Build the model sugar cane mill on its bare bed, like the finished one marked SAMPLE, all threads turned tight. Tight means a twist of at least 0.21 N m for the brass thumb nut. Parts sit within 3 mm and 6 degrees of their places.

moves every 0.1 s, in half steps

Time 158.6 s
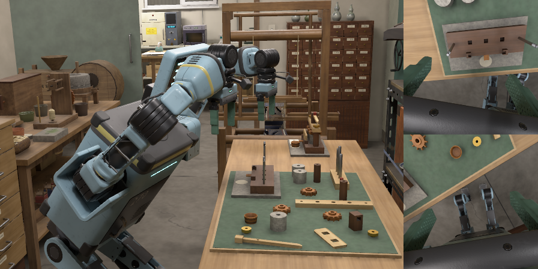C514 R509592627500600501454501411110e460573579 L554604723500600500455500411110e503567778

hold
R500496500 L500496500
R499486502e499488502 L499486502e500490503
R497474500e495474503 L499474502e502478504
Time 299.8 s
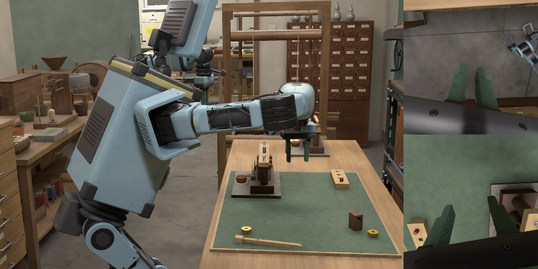C514 R574632668500600501400500496051e545573598 L498607807500600499458499409014e426565832

R551524407498488499500e473516445
R550524408498488499500e474516454
R550526408500488500500
R551526407500488500500
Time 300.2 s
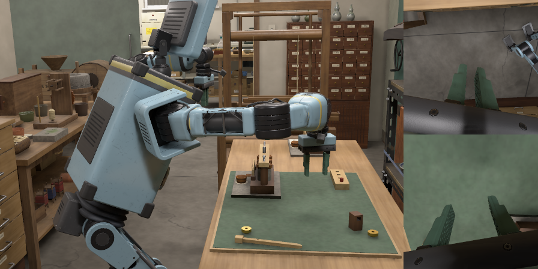C514 R586638647500600501401500486051e539577587 L498607807500600499458499409014e426565832

R551526407500488500500
R550526408500488500500
R551524410498488499500
R553524408498490499500e489504488
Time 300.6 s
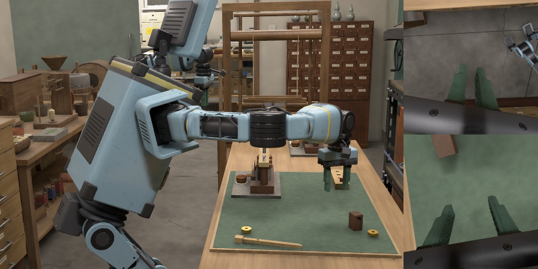C514 R597643626500600500403500478051e535581581 L498606807500600499458500409014e426565832

R551524407500490500500
R551526407500488500500
R550528408498488499503
R550528411500488497500
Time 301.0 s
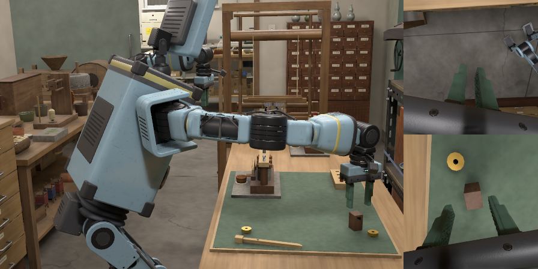C514 R608649605499600500405499470054e535583581 L498607807500600499458500409014e426564832

R548534417500488497500
R531540445498492499500
R515542476
R505526494
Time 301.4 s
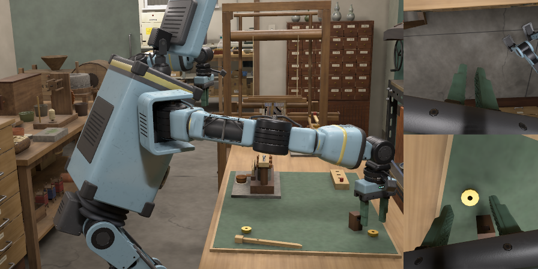C514 R614658595499600500406499465054e539587585 L498607807500600499458500409014e426564832

hold
R500500503
hold
hold
hold
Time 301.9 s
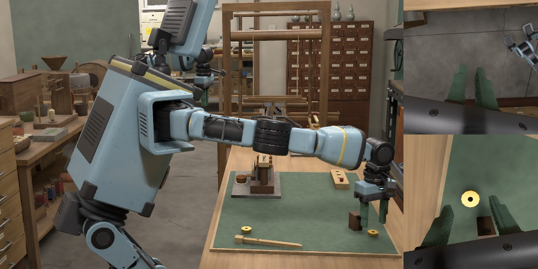C514 R614658595500600500406500465054e539587586 L498606807500600499458500409014e426564832

R500520500
R501540498500498500500
R501540498
R501528498
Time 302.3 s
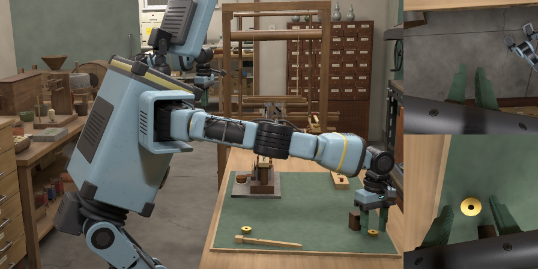C514 R614665595500600500407500464054e540590587 L498607807500600499458500409014e426564832

R500514500
R500504500
hold
R500500500500500500460
R500500500500500500460
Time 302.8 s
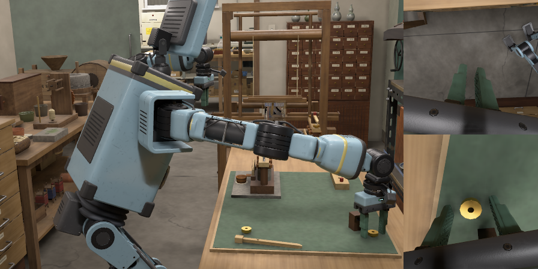C514 R614666595500600500407500464049e540591587 L498606807500600499458500409014e426564832

R500500500500500500460
R500500500500500500466
hold
hold
R500496500
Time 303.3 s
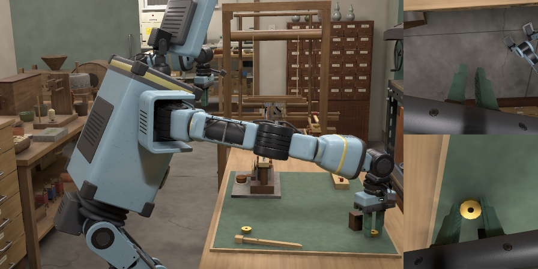C514 R614666595500600500407500464029e540591587 L498606807500600499458500409014e426564832

R499476502
R498450506
R490430521500496500500
R483424538500490500500e486460480
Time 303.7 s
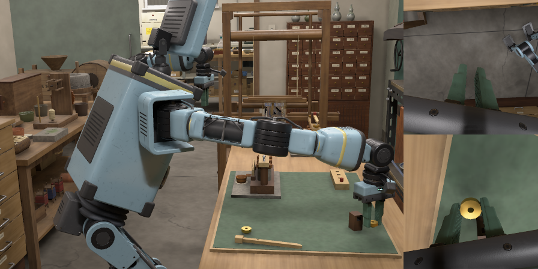C514 R613657597500600499407500463029e538587585 L498606807500600499458500409014e426564832

R476436556502480501500
R468456570502470501500
R465472583500464500500
R463484589500464500500
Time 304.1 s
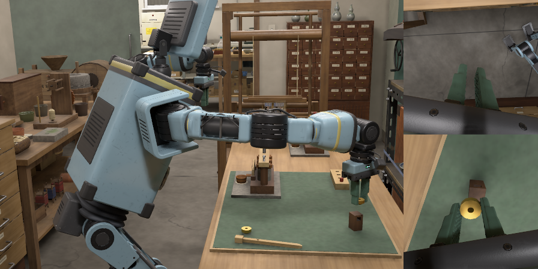C514 R607646612501600500417500445029e536582582 L498606807500600499458500409014e426565832

R460486595502464501500
R459484597502466501500
R460484595500466500500e516484522
R462484594500464500500
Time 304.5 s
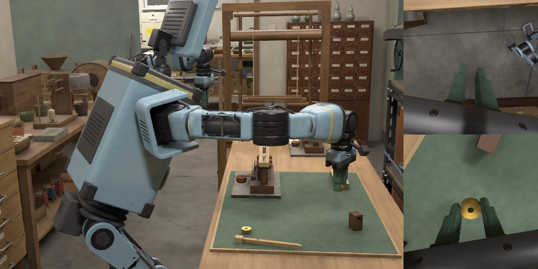C514 R598643633501600500434500424029e538580585 L498606807500600499458500409014e426565832

R462486594502464501500
R460486595502466501500
R460484595500466500500
R460484595500466500500
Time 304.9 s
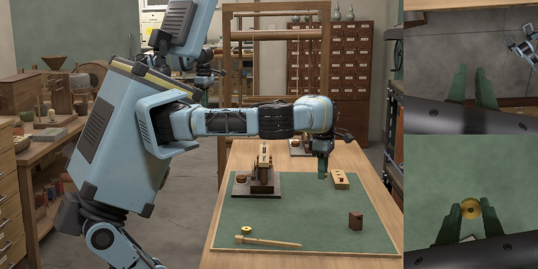C514 R589639654501600500457501410029e543578592 L498607807500600499458500409014e426565832

R460486592499466502500e525486551
R462486594500464500500e524482555
R460484595500464500500e523482559
R460484595502466501500e522488564
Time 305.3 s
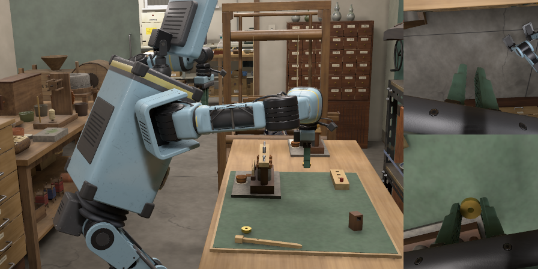C514 R580636675500600500483500401029e548574605 L498607807500600499458500409014e426565832

R462484594502466501500e521488571
R462484594500464500500
R460484595500464500500
R460484595500466500500
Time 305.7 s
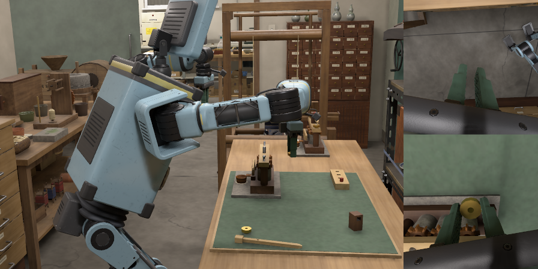C514 R571633696500600500510500401029e552572621 L498606807500600499458500409014e426565832

R462486594500466500500
R462486594500464500500e501488585
R462484594502466501500
R460484595503466500500
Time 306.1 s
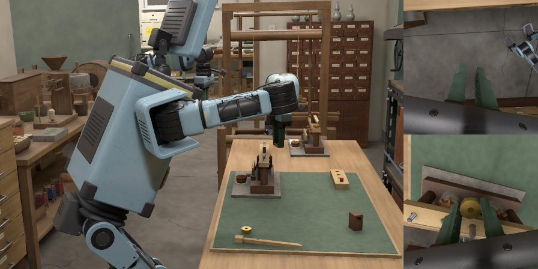C514 R563629717499600500536500407029e553570640 L498606807500600500458500409014e426565832

R460486595500464500500
R463486589500466500500
R471498567501476498500
R482510542501484498500
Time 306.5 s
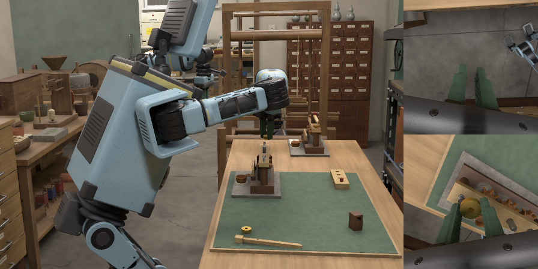C514 R555627736499600500557500418029e549570658 L498607807500600499458499409014e426565832

R493510520
hold
hold
hold
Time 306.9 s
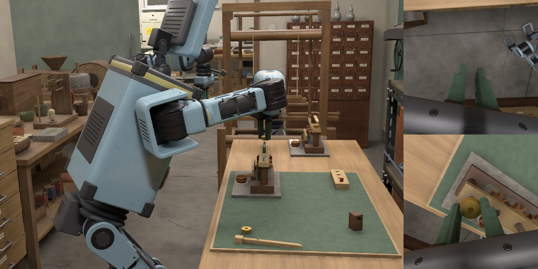C514 R554629738499600500560501420029e549571661 L498606807500600499458500409014e426565832

R501504498
R501508498
R500512497
R500514497
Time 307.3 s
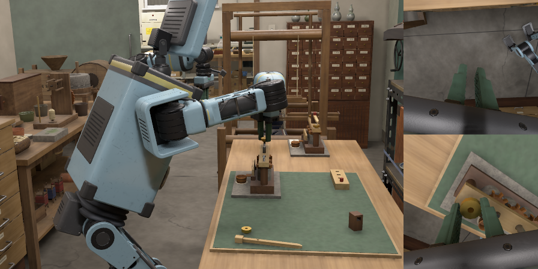C514 R554631738499600500560501420029e549572661 L498606807500600499458500409014e426565832

R500516500
R500516500
hold
hold
